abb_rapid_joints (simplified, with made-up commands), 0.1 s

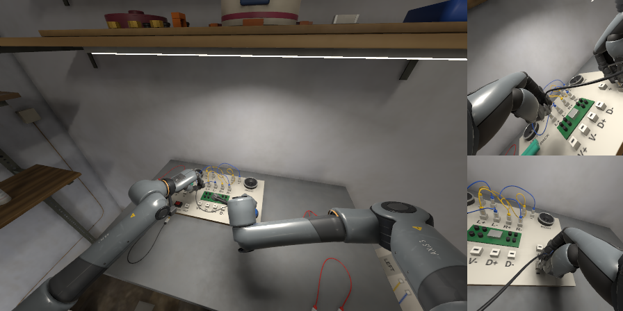R joints 58 43 -85 119 24 -89 134, 513 -18 914, 13 25 -96, 83 -56 -4, 0, tips 16 40 123, 24 56 125, 6 44 122, -14 43 56. L joints 8 45 -22 120 43 -36 3, 588 141 984, 41 -30 -86, -68 54 -51, 0, tips 14 -40 122, 24 -54 126, 6 -48 122, -14 -42 56. Torso joints 700. Base. Head 0 36. Camera 136 0 1471, 81 0 -59, 0 -100 0
T_ROB_R: MoveAbsJ [58.2,43.5,-84.8,119.2,24.0,-88.8,134.4], v10, fine, tool0;
T_ROB_R: g_MoveTo 0.0;
T_ROB_R: Set_thumb [16.5,40.1,123.2];
T_ROB_R: Set_index [24.3,55.9,125.0];
T_ROB_R: Set_middle [5.6,44.2,121.5];
T_ROB_R: Set_ring [-13.6,43.2,56.1];
T_ROB_L: MoveAbsJ [8.3,45.4,-22.4,120.1,43.2,-35.6,2.6], v10, fine, tool0;
T_ROB_L: g_MoveTo 0.0;
T_ROB_L: Set_thumb [14.4,-40.2,122.4];
T_ROB_L: Set_index [24.1,-54.0,125.9];
T_ROB_L: Set_middle [5.6,-47.5,121.8];
T_ROB_L: Set_ring [-13.5,-42.5,56.5];
Set_torso [699.8];
Set_base [0.0,0.0,0.0];
Set_head [0.1,36.0];

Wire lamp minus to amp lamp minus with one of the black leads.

T_ROB_R: MoveAbsJ [57.6,43.2,-85.1,118.2,24.2,-87.8,134.1], v60, fine, tool0;
T_ROB_R: Set_thumb [20.6,64.7,112.4];
T_ROB_R: Set_index [22.3,37.0,116.8];
T_ROB_R: Set_middle [5.6,37.1,117.7];
T_ROB_R: Set_ring [-13.5,43.2,56.0];
T_ROB_L: MoveAbsJ [8.5,45.3,-22.5,119.9,43.2,-35.7,2.6], v10, fine, tool0;
T_ROB_L: Set_thumb [19.9,-64.6,111.3];
T_ROB_L: Set_index [22.1,-34.9,117.7];
T_ROB_L: Set_middle [5.6,-40.8,118.2];
T_ROB_L: Set_ring [-13.3,-41.7,56.9];
Set_base [-0.1,0.0,0.0];
